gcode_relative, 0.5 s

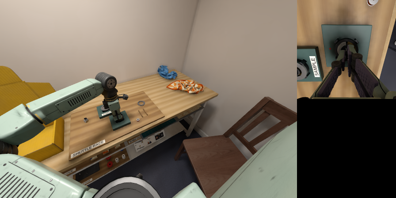R 660 -61 63, 0 0 -100, -100 -1 0, 4. Base. Camera 230 -41 538, 66 -36 -65, -48 -88 0

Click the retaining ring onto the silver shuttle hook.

G91 G1 X0.3 Y-0.6 Z3.5 A0.0 B0.0 C0.0 S18.8
